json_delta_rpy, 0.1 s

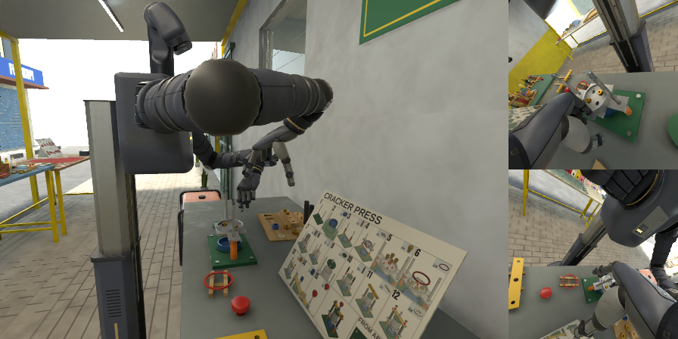R 319 -266 332, 1 0 -100, -80 60 0, 96, tips 15 -12 123, 24 104 125, 6 106 125, -10 40 66, -21 39 59. L 324 111 140, 1 -3 -100, 60 80 -2, 17, tips 15 -24 125, 15 -69 125, 7 -43 74, -10 -40 66, -21 -39 60. Base. Camera 162 -871 466, 20 97 -17, 98 -20 1

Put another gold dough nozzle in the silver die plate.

{"left": {"position": {"x": 20.0, "y": 14.2, "z": -2.2}, "rotation": {"roll": 0.2, "pitch": 0.0, "yaw": 1.1}, "grip": 0.18}}
